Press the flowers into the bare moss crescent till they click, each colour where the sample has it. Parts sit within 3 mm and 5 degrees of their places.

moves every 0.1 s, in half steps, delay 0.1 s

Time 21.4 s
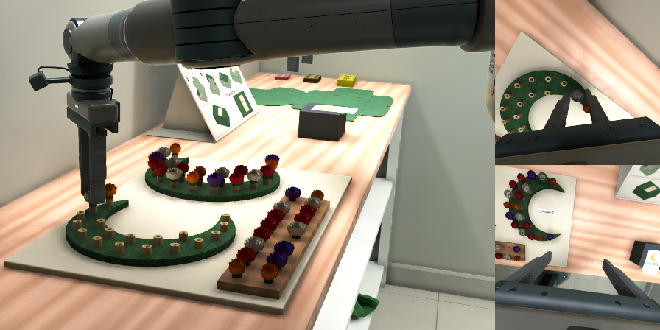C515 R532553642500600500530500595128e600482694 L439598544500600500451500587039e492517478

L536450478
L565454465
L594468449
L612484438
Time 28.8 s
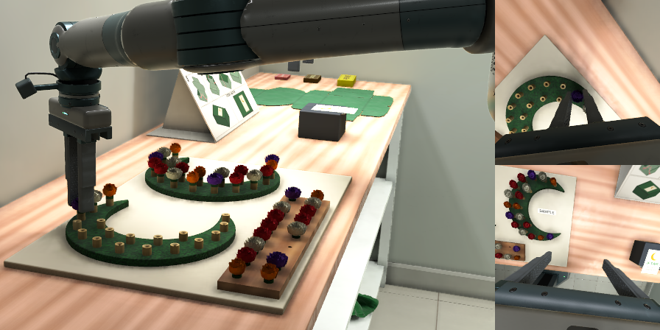C515 R533552642500600500530500595128e599483694 L436599533499600500436499577027e492518471

L501494498
hold
hold
hold
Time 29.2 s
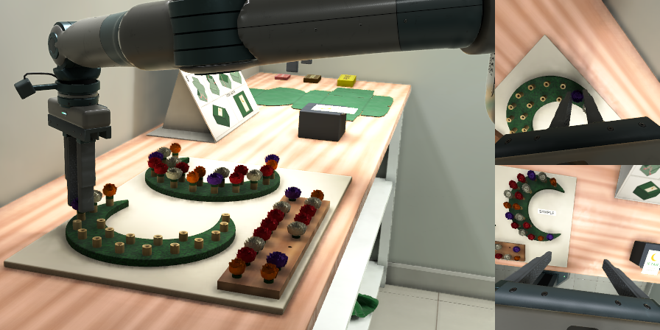C515 R532553642500600500530500595128e599483694 L435599533500600500436500577027e492517471

hold
hold
L503494497500500500512
hold
hold
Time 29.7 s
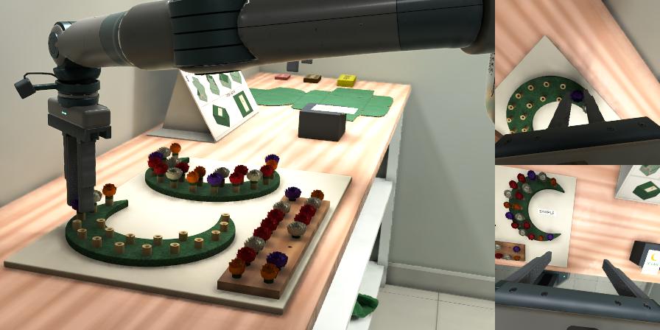C515 R532553642500600500530500595128e600483694 L435599533500600500436500577039e492517470

hold
L502496500
L503478497
L511460493
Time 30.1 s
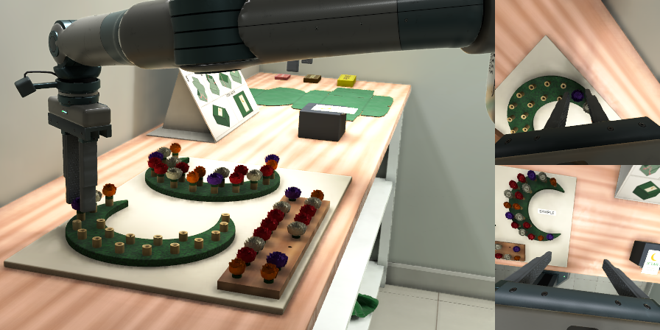C515 R532553642500600500530500595128e600483694 L436598533500600500436500577039e492517470

L538450478500502500500
L567456462500506500500e507470430
L593470445500508500500
L611484434500508500500
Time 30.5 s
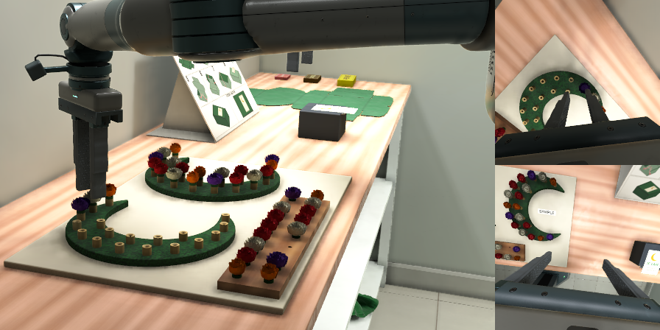C515 R532553642500600500530500595128e600483694 L442591530499600500437500578039e493513463

L620496430500508498500
L623498431501508498500
L623498431501508498500
L625500431500508498500
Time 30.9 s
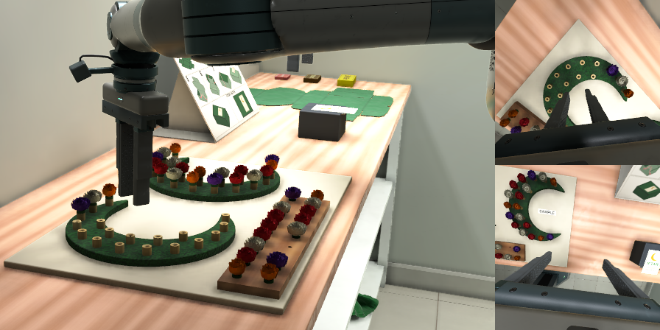C515 R532553642500600500530500595128e600482694 L462590518499600500441499581039e498511444

L624500429500506498500
L624500429499506496500e545498416
L624500429499508496500e548494415
L623500431499508496500e548494424
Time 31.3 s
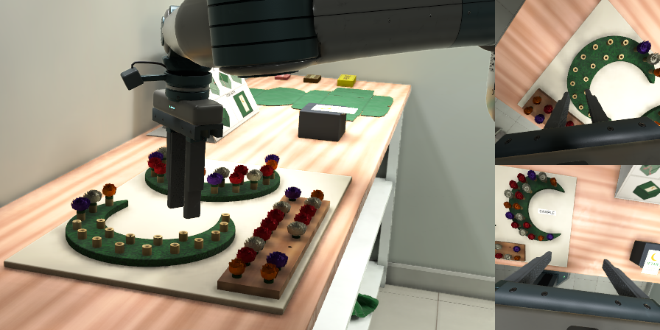C515 R532553642500600500530500595128e599482694 L483590506499600500445499583039e506511427

L612506438500508498500
L594512449500508498500
L569524464
L542530477500506498500
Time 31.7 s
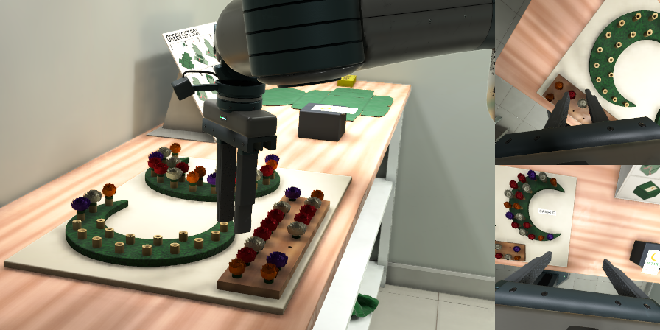C515 R532553642500600500530500595128e599483694 L501591496499600500449499586039e514510414

L520524489
hold
hold
L504498499
